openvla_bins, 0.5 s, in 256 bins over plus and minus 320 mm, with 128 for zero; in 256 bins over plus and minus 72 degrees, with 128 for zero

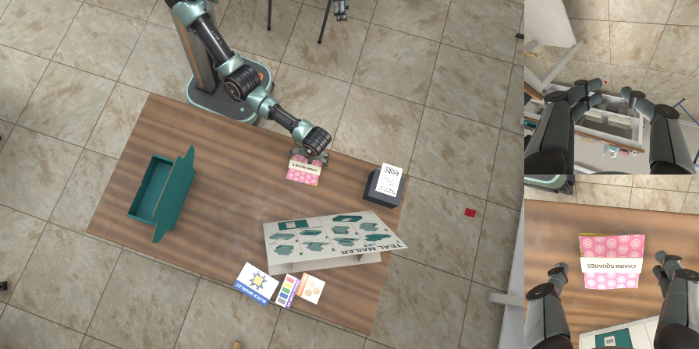R 174 -62 1311, 1 18 98, 98 20 -5, 124, tips 0 -72 146, 12 69 147, -12 69 147. L 341 -660 1428, 36 55 75, 38 -82 42, 25, tips 0 22 145, 12 -21 146, -12 -20 146. Base. Camera 1327, -1 -24 -97

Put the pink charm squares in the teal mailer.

127 133 127 124 127 129 255 128 128 128 128 129 128 128 129 128 128 128 128 128 128 128 52 128 128 128 128 128 128 128 128 128 128 128 128
